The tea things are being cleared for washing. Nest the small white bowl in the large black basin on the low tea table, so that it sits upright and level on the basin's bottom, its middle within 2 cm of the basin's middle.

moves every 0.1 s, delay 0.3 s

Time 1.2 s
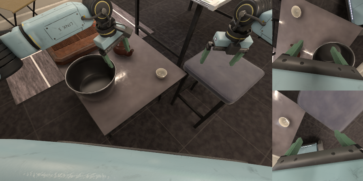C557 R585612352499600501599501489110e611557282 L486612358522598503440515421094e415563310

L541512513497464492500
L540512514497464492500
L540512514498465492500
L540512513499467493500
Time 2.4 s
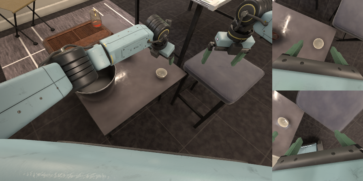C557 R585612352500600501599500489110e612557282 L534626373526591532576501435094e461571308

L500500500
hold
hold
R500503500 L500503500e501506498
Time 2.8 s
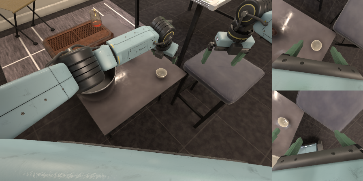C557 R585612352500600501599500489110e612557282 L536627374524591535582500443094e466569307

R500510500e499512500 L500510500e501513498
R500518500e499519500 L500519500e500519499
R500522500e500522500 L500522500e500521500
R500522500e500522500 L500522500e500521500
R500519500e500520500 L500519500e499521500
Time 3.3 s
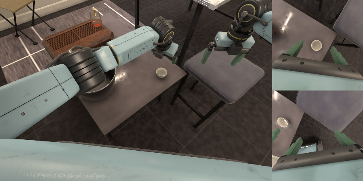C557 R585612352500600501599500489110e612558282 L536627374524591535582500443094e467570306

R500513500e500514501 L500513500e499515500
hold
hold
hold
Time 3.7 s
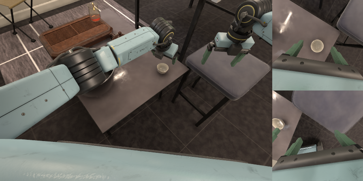C557 R585612352500600500599500489110e612558282 L536627374524591535582500443094e467570306

hold
hold
L501507500
L502514499
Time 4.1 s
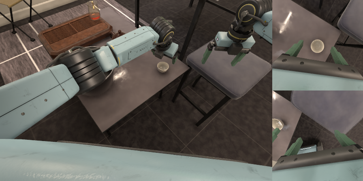C557 R585612352500600500599500489110e612558282 L535627374524591535582500443094e466570306

L503521498e507500498
L502525499500501500500e510499496
L501523501
L501519499
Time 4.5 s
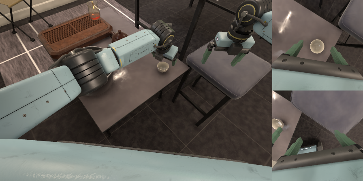C557 R585612352500600501599500489110e612558282 L536631374524591534582500443094e468571305

L500512500
L500507500
L500503500
hold
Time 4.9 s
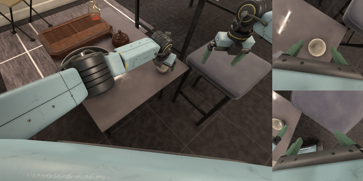C557 R585612352500600501599500489110e612558282 L537640374524591534581500442094e473570303

hold
hold
L500500500500500500460
L500500500500500500460
L500500500500500500464
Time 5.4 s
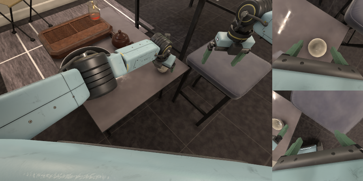C557 R585612352500600501599500489110e612558282 L537642374524591534581500442094e475570302

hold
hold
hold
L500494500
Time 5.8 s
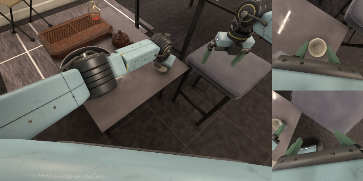C557 R585612352500600501599500489110e612558282 L537642374524591534581500442059e475570302

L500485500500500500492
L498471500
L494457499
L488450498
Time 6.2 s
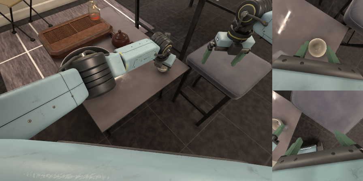C557 R585612352500600501599500489110e612558282 L537640374524591534581500442058e474570303

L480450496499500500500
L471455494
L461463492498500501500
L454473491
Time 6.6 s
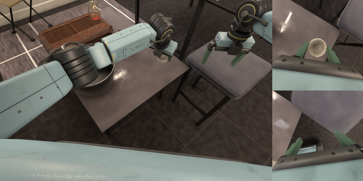C557 R585612352500600501599500489110e612558282 L533621373524591535581500442060e462569308

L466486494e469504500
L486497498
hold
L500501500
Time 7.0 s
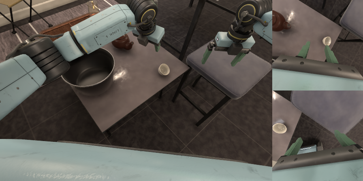C557 R585612352500600500599500489110e612558282 L516606370523591534582500442050e442568312

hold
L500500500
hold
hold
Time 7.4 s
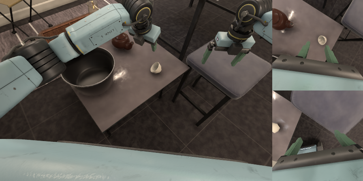C557 R585612352500600501599500489110e612558282 L514606370523591533582500442050e439569312

L502503501501505499535
L504507501503510497500
L505513502504512496500
L507518503504514496500
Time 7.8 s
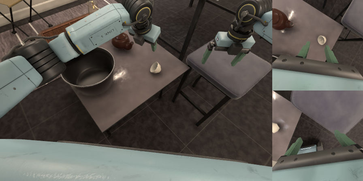C557 R585612352500600501599500489110e612558282 L514606370524591533581500441052e439569312

L509524504504515496500
L510528504504516496500
L510528503504517496500
L510528503504517495500
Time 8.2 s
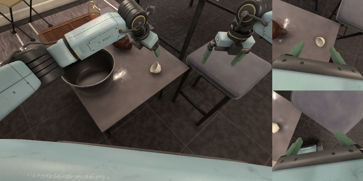C557 R585612352500600501599500489110e612558282 L517613371535588532568500426085e437571310

L509526503505517495500
L508524502505517495500
L507521501505517495500
L506520500504517496500
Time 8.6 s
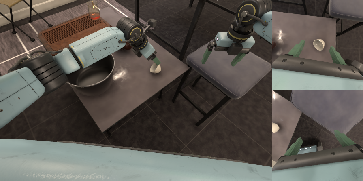C557 R585612352500600501599500489110e612558282 L522625372549583526547500412085e439575308

L506518499504516496500
L505515499505515496500
L503513499504515496500
L503511498504514497500
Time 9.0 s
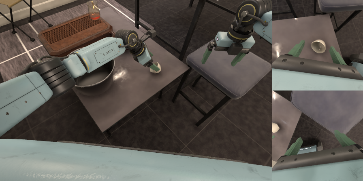C557 R585612352500600501599500489110e612558282 L525634372560578517523504403085e444578306

L503509499503510498500
L502507499502506498500
L501505499501503499500
L500504500
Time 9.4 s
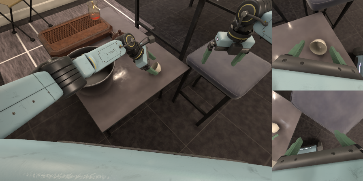C557 R585612352500600501599500489110e612558282 L526640372568573508502509400085e452577306

hold
L500500500
hold
hold
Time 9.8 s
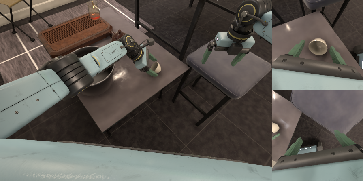C557 R585612352500600501599500489110e612558282 L527642371569572506498510401085e457575306

L500500500500500500466
hold
hold
hold
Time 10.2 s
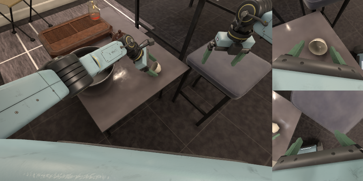C557 R585612352500600501599500489110e612558282 L527642371569572506499510401085e457576306

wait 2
L500499500500500500494
L500491500
L500481500
L498468500500500503500
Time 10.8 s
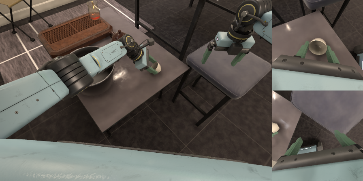C557 R585612352500600501599500489110e612558282 L527642371569572506499510401057e457576306

L495458499501500506500
L489453498501500509500
L483455496501501511500
L475458495501501513500
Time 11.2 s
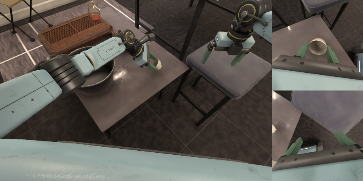C557 R585612352500600500599500489110e612558282 L526634371567574507499510401057e450576307

L467462493501500514500e474481508
L459471491501500515500
L453478491501500516500
L449486490501500516500
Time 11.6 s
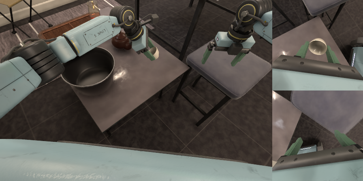C557 R585612352500600500599500489110e612558282 L519614370554584508496512401057e437568312

L447493489501500517500
L446497489501500517500
L446500489501500516500
L446500490501500515500
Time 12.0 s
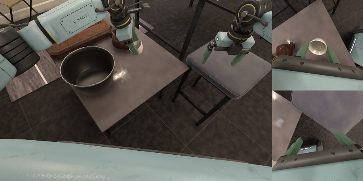C557 R585612352500600500599500489110e612558282 L499604366533594511494514401057e423561313

L446501490500500515500
L446503489500500515500
L449505489501500514500
L457509491501500512500
